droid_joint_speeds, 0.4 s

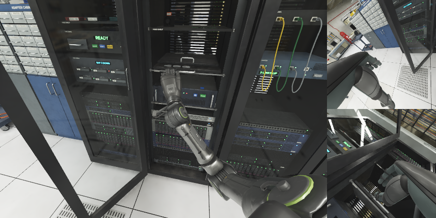R joints 25 27 117 -42 -47 32, 733 -454 1052, 79 -58 -18, 30 11 95, 28, tips 18 33 148, 25 78 149, 5 79 149, -15 79 145, -33 82 130. L joints 22 135 124 119 -54 37, 443 407 1182, 0 0 -100, -100 0 0, 114, tips 18 13 147, 25 -124 148, 5 -124 149, -15 -125 145, -33 -123 122. Torso joints 580. Camera 130 -47 1331, 72 -45 -53, -53 -85 0

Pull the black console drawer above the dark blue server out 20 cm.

[0.12, 0.12, -0.39, -0.47, -0.15, 0.56, 0.75, 0.000, 0.000, 0.000, 0.000, 0.000, 0.000, 0.000, 0.000, 0.000, 0.000, 0.000, 0.000, 0.000, 0.000, 0.000, 0.00, 0.00, 0.00, 0.00, 0.00, 0.00, 0.00, 0.000, 0.000, 0.000, 0.000, 0.000, 0.000, 0.000, 0.000, 0.000, 0.000, 0.000, 0.000, 0.000, 0.000, 0.000, 0.000]
